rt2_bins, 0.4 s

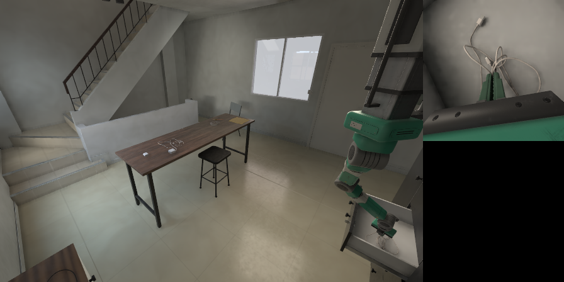R 476 46 749, 44 15 -88, 33 -94 0, 3. Base. Camera -811 -559 1864, 15 89 -43, 98 -18 -1

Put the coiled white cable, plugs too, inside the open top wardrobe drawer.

0 128 128 127 128 128 128 254 128 128 128
